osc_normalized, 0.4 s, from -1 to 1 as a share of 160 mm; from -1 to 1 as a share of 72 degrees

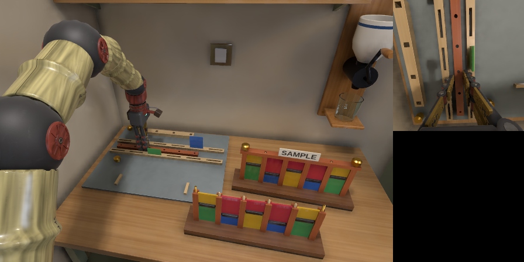R 580 485 858, 0 0 -100, -87 -50 0, 25. Base. Camera 119 -228 1490, 61 55 -57, 66 -75 -2

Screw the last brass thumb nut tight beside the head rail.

[0.000, 0.000, 0.000, 0.000, 0.000, 0.000, 0.81, 0.000, 0.000, 0.000]
